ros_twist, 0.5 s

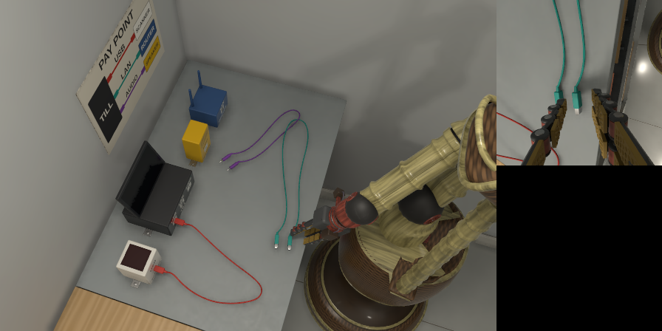R 306 207 61, 44 12 -89, -86 -23 -46, 36. Camera 234 709 1408, 21 -42 -88, -90 -43 -1

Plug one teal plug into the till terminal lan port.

twist: {linear: {x: 0.031, y: 0.005, z: -0.047}, angular: {x: 0.02, y: 0.00, z: 0.10}}
gripper: {position: 0.017}
